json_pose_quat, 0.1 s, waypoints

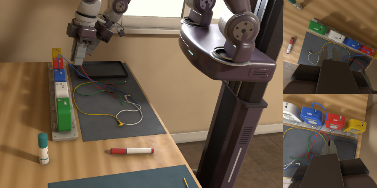R 523 -114 152, 51 8 -86, 47 -86 20, 5. L 556 129 213, 19 4 -98, 38 -93 3, 18. Camera 511 1018 602, -18 -85 -49, -98 14 11
{"right": {"position": [0.523, -0.114, 0.152], "rotation": [0.033, 0.926, 0.264, 0.267], "gripper": 0.005}, "left": {"position": [0.556, 0.129, 0.213], "rotation": [0.002, -0.976, -0.193, -0.096], "gripper": 0.018}}

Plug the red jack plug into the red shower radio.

{"right": {"position": [0.550, -0.122, 0.157], "rotation": [0.017, 0.897, 0.187, 0.400], "gripper": 0.000}, "left": {"position": [0.557, 0.130, 0.213]}}
